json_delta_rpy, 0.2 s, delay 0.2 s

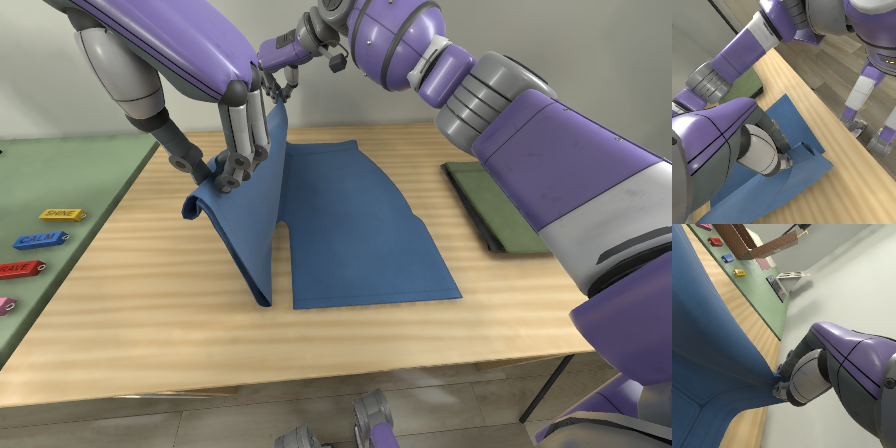R 748 -108 152, 42 10 -90, 28 93 23, 2, tips 14 34 125, 21 50 125, 7 52 126, -13 47 121. L 363 14 255, 7 21 -97, 34 91 23, 0, tips 14 -42 124, 19 -57 124, 4 -57 126, -12 -52 121. Base. Head -22 52. Camera 188 -28 377, 57 -23 -79, -37 -93 0

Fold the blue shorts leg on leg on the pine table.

{"right": {"position": {"x": 4.4, "y": 15.1, "z": 0.6}, "grip": 0.00}, "left": {"position": {"x": 3.7, "y": 13.2, "z": -0.3}}, "base": {"forward": -4.2, "left": -13.7, "turn_left": -0.2}}
